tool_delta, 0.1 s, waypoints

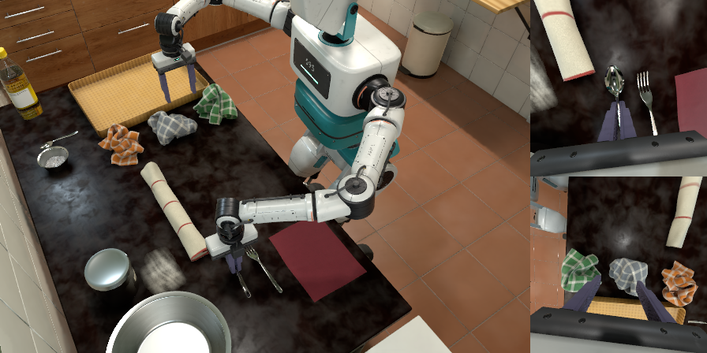R -284 968 1179, 0 100 0, -85 0 -52, 82. L -84 1124 611, 1 100 0, 89 0 45, 6. Base. Camera 1897, 0 77 64, 100 0 0

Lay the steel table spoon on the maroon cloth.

R501501500500500500501 L497510469500500500494 B500500500
